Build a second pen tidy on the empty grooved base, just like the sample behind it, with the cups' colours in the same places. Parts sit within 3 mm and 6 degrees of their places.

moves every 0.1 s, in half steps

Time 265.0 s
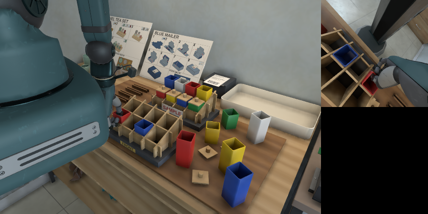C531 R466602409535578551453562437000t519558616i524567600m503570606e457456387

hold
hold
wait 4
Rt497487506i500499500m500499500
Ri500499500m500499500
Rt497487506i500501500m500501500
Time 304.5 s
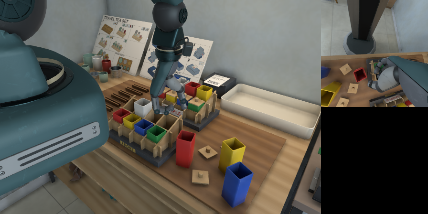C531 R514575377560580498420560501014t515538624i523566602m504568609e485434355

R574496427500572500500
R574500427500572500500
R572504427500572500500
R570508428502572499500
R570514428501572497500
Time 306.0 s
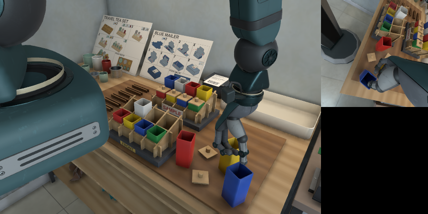C531 R544587342528580447463560571014t515538624i523566602m504568609e512446339

hold
hold
R499516503
R499532503
R498540501
R500538500
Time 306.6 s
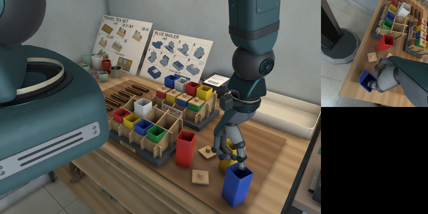C531 R544593343528580447463560571014t515538624i523566602m504568609e515450341

R502530496
R503522493
hold
R501504497
hold
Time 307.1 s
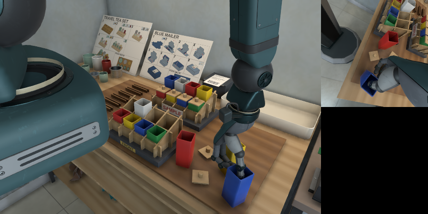C531 R544598342528580447463560571014t515538624i523566602m504568609e518454341

hold
Rt502509498
Rt503514495
Rt503513495
Rt503513494
Rt502509495
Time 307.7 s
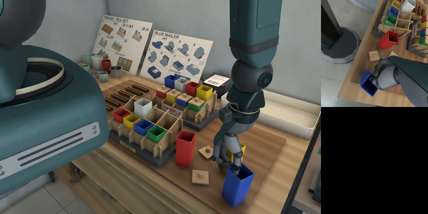C531 R544598342528580447463560571000t518553619i523566602m504568609e518454341

Rt502508495
Rt502510494
Rt502511493
hold
Rt501511493
Rt500510494
Rt500509495
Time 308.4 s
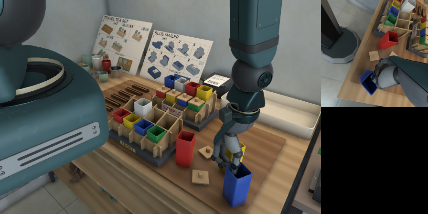C531 R544598342528580447463560571000t519556617i524567602m504569609e518454341

R500498500
R500486500
R500472500
R500458500
R500452500
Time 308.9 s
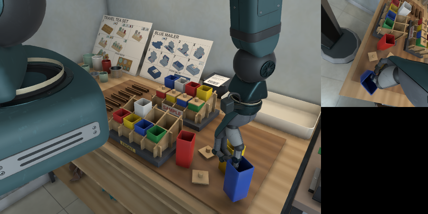C531 R544591342528580447463560571000t518557617i524567602m504569609e516450340

R500468500
hold
R500500500
hold
R500494500
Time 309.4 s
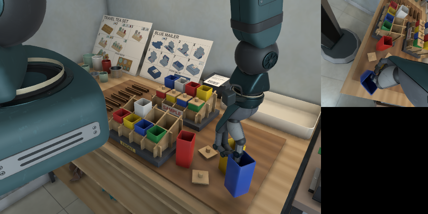C531 R544588342528580447463560571000t518557617i524567602m504569609e513447339

R498474501
R494452506500498500500
R476436525500494500500
R457430547500492500500
R438436567498488501500
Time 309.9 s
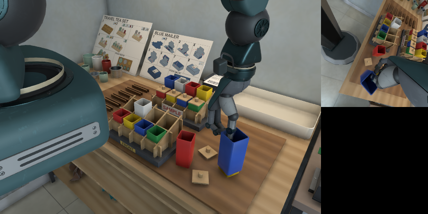C531 R540576347530580448461560570000t518557617i524567602m504569609e503438339

R428448576498486501500
R422456582498486501500
R420462586498486501500
R418468587498484501500
R419472589500484500500
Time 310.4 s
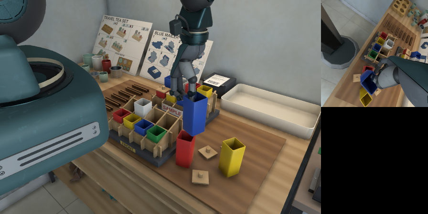C531 R518564371537580452450560562000t518557617i524567602m504569609e485429347

R417476588500484500500
R418480590498484501500
R418484590498484501500
R416486591500484500500
R416490591500484500500
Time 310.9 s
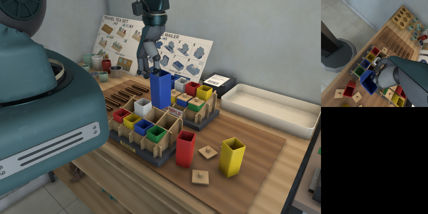C531 R497559395543580458442560554000t518557617i524567602m504569609e472429355

R416496591500484500500
R416504591500484500500
R418514590500484500500
R427530579500484500500
R442546564500488500500
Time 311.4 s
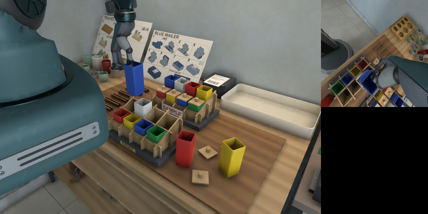C531 R476562417549579464435561545000t518557617i524567602m504569609e462435368

R468554538500494500500
R488552515
R498534501
hold
hold
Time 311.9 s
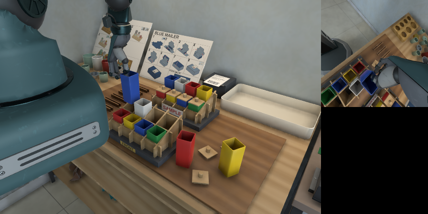C531 R473571420549579464434561544000t518557617i524567602m504569609e461442376

hold
hold
R501500502
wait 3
R500504500500498500500
R500510500500496500500
R500514500
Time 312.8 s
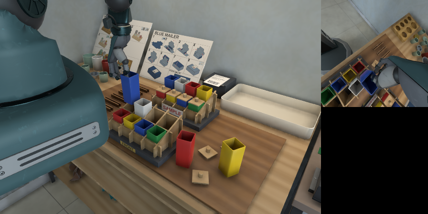C531 R474571421550579465433561543000t518557617i524567602m504569609e461443376

R500514500500498500500
R499514498
R501514497
R502520499
R500524500
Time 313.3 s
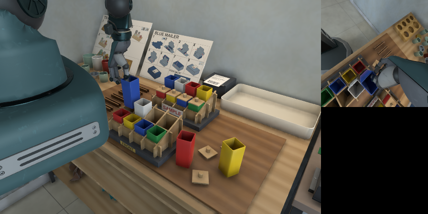C531 R474576421550579466433561542000t518557617i524567602m504569609e461445379

R500526500
R500524500
R500514500
hold
hold
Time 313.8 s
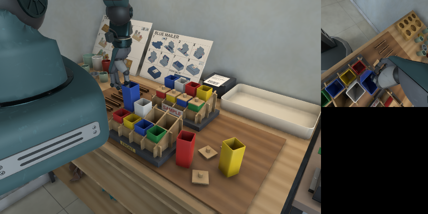C531 R474581421550579465433561542000t518557617i524567602m504569609e462448381

R502510499
R503522501
R501526502
R500526500
R500524500
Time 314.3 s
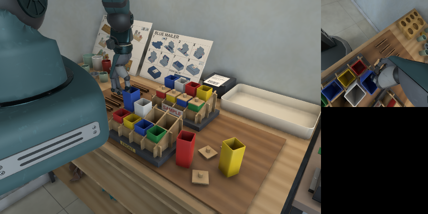C531 R474586421550579465433561542000t518557617i524567602m504569609e462452384

R502524499
R502524499
R500524500
R500520500
R500514500
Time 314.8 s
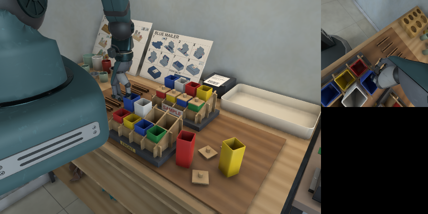C531 R474592421550579465433561542000t518557617i524567602m504569609e463456387

hold
hold
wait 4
Rt498487506i500499500m500499500
Rt499486506i500499500m500499500
Rt499486506i500501500m500501500
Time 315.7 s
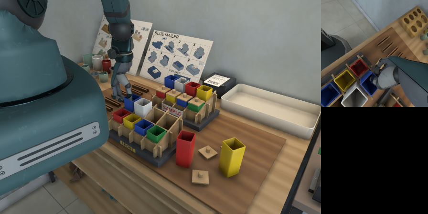C531 R474593421550579466433561542004t517548621i524567602m504569609e463457387

Rt498487504i500501500m500501500
Rt498492502
Rt499497500
hold
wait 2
R498494501
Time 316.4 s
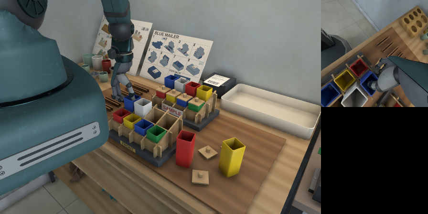C531 R474593421550579466433561542016t516538624i524568602m504569609e463457387

R497482502
R500462500500504500500
R507446493500512500500
R522440479500534500500
R533446466500554500500
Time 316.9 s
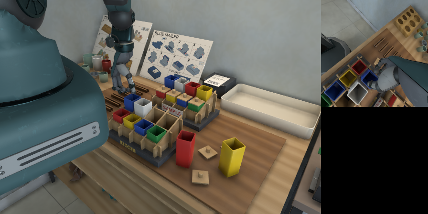C531 R475584420548579463436561547016t516538624i524568602m504569609e464449381

R540458459500564500500
R542470458500566500500
R542478458500568500500
R539480458500568500500
R539484458500568500500
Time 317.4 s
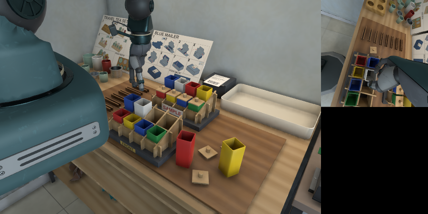C531 R485574407516579441478561576016t516538624i524568602m504569609e471441372

R539486458500566500500
R540490459500566500500
R540492459500566500500
R540494459500566500500
R540494459500568500500
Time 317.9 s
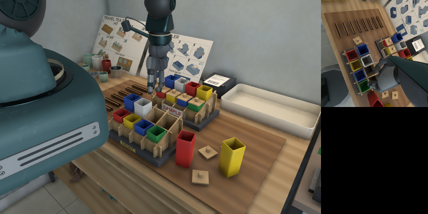C531 R494572396480579443526561575016t516538624i524568602m504569609e479437364

R540496459500568500500
R539498458500566500500
R539500460500566500500
R539502460500566500500
R539504460500566500500
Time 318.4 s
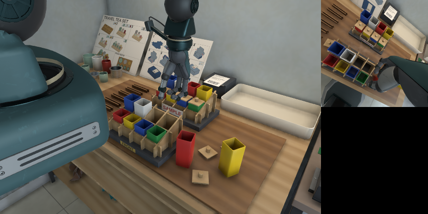C531 R502571387453579462562561549016t516538624i524568602m504569609e486435356

R539506460500566500500
R539508460500566500500
R539512460500566500500
R539518460500566500500
R539524460502566499500
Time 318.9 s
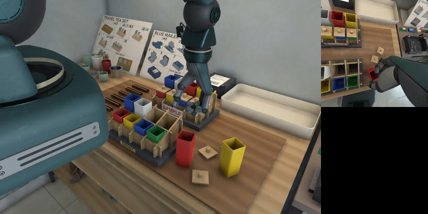C531 R513574377439580500580561500016t516538624i524568602m504569609e493435350

R538536463502564499500
R534546468500556500500
R521552481500534500500
R507550493500514500500
R499530498
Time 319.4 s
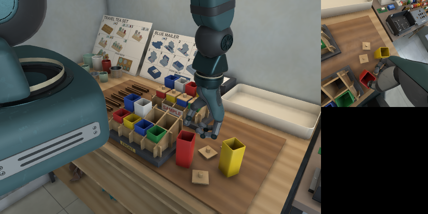C531 R520586372444580523573560469016t516538624i524568602m504569609e503443350

R500510500
hold
hold
hold
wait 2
R500518500
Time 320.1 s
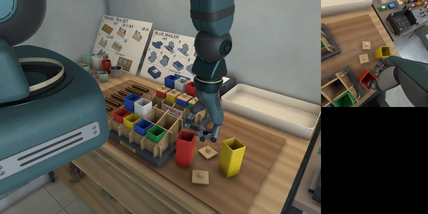C531 R520587372444580523573560469016t516538624i524568602m504569609e504444350

R498536501
R500542500
R500538500
R496530501
R492522503
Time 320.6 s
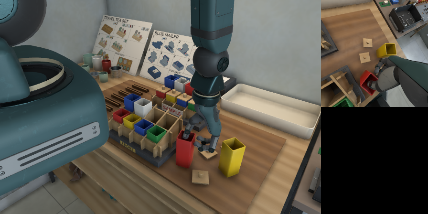C531 R519596372444580523573561469016t516538624i524568602m504569609e509451354

R495512503
hold
hold
hold
Rt502513495
Rt502514495
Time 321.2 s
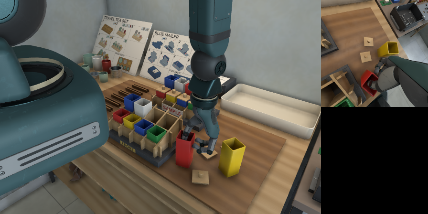C531 R519598372444580523573560469013t516541623i524568602m504570609e510452355

Rt502513495
Rt502511495
Rt502509495
hold
Rt501508495
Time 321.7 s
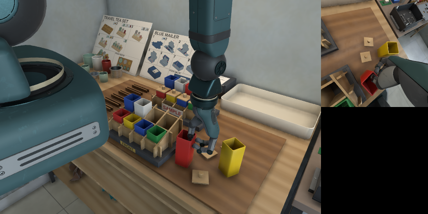C531 R519598372444580523573560469000t519556617i524568602m504570609e510452355

Rt501509495
Rt501508496
hold
Rt501507497
hold
R500498500
R500486500
R500470500
R500454500
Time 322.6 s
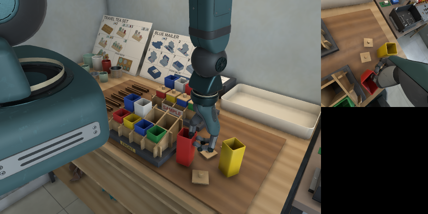C531 R519595372444580523573560469000t519558617i524569602m504571609e508450354

R500448500
R500466500
R500488500500500500500
hold
R500500500
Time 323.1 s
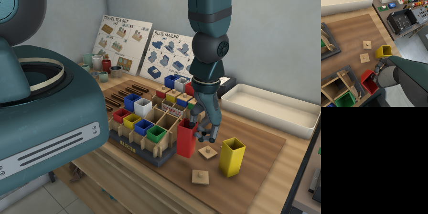C531 R519588372444580523573560469000t519558617i524569602m504571609e504444351

R499494498
R497474502
R494450509500502500500
R476430530500506500500
R457424552500510500500
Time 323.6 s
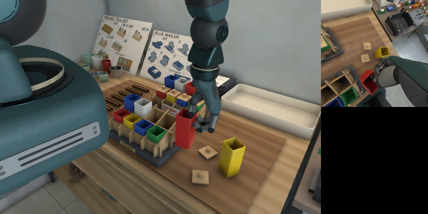C531 R517579375445580525573560467000t519558617i524569602m504571609e497437349

R439434575500514500500
R429452589500516500500
R426472591500516500500
R432488585502516499500
R451508563502512499500
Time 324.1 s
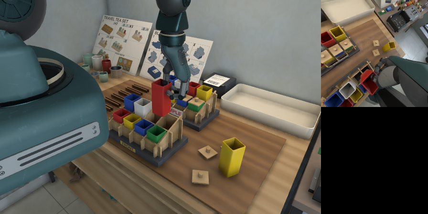C531 R500568397449580532568560458000t519558617i524569602m504571609e480431354

R470522539500508500500
R488520518
hold
hold
hold
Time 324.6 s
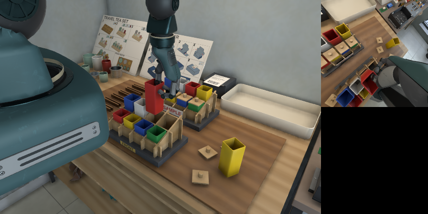C531 R496571402450580534566560456000t519558617i524569602m504571609e479433359

hold
hold
hold
R501506497502500499500
R501512497
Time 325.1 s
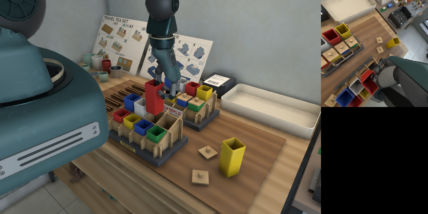C531 R496572402451580535567560456000t519558617i524569602m504571609e479433359

R502514499
R500512500
R500514500
R500516500
R500520500
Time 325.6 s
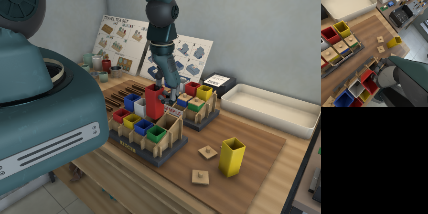C531 R496576402451580535567560456000t519558617i524569602m504571609e481436361

R500524500
R500526500
R502524499
hold
R500504500
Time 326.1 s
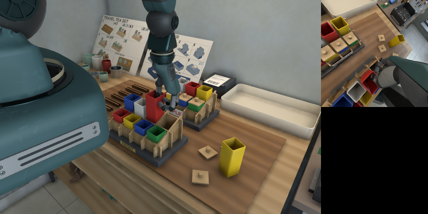C531 R496581402451580535567560456000t519558617i524569602m504571609e483440365

hold
hold
R500510500
R500520500
R500526500
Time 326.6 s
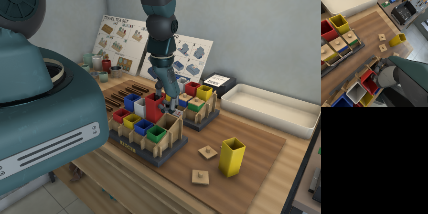C531 R496584402451580535567560456000t519558617i524569602m504571609e484441367

R500526500
R502526499
R501524497
R499524498
R500524500
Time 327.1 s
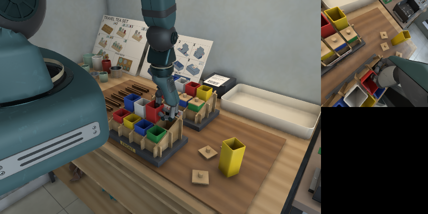C531 R496591402451580535567560456000t519558617i524569602m504571609e486446371

R500518500
R500514500
hold
hold
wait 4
Rt497487506i500499500m500499500
